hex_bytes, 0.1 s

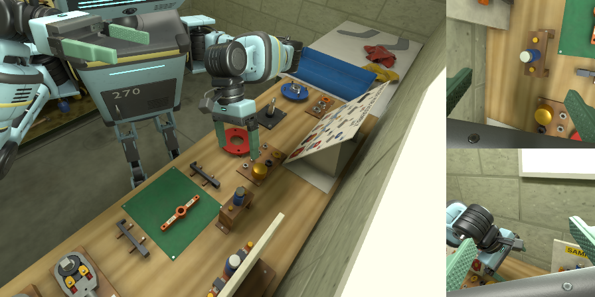R -149 187 387, 98 7 -18, -16 -18 -97, 110. L 66 429 384, 21 89 -40, -59 44 68, 110. Base. Camera 701, 5 75 66, 100 -7 0

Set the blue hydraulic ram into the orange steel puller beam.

8008008008008008000008077FF801800800800000800800800
